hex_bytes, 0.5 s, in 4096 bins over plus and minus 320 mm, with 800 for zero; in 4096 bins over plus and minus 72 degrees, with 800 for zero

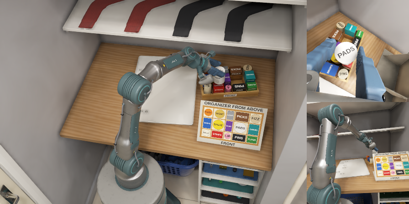R 230 1337 1181, 73 68 10, 14 0 -99, 57. Base. Camera 1526, -7 79 61, 100 9 0

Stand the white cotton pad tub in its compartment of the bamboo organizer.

919772A708647D379264C800800800
